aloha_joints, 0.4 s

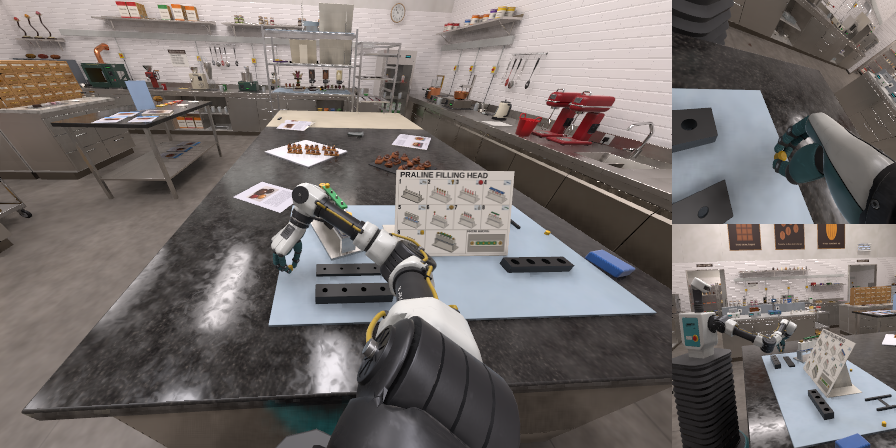R joints 20 61 95 97 -95 -63, 416 -424 55, 0 0 -100, 25 97 0, 8, tips 15 35 125, 23 57 126, 6 58 126, -10 41 57, -22 41 51. Torso joints 346. Base. Head -58 34. Camera 56 -81 563, 41 -70 -58, -85 -53 3
[0.345, 1.072, 1.660, 1.699, -1.659, -1.104, 0.08, 0.015, 0.035, 0.125, 0.023, 0.057, 0.126, 0.006, 0.058, 0.126, -0.010, 0.041, 0.057, -0.022, 0.041, 0.051, 0.346, 0.000, 0.000, 0.000, -1.016, 0.599]

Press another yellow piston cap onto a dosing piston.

[0.371, 1.255, 1.553, 1.790, -1.543, -0.960, 0.00, 0.014, 0.049, 0.120, 0.023, 0.051, 0.123, 0.006, 0.050, 0.122, -0.010, 0.043, 0.056, -0.022, 0.042, 0.050, 0.346, 0.000, 0.000, 0.000, -1.016, 0.599]
